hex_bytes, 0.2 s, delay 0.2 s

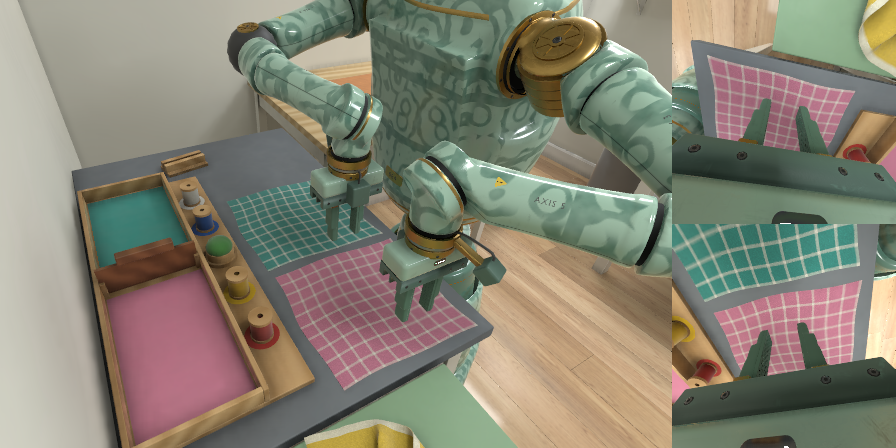R 31 455 573, 0 100 0, 87 0 49, 34. L 130 457 401, 0 100 0, -88 0 -48, 33. Base. Camera 545, 2 61 79, 100 -4 0

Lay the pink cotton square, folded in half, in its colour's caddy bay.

7F981A961800800800B0A7F680195A800800800B31800800800
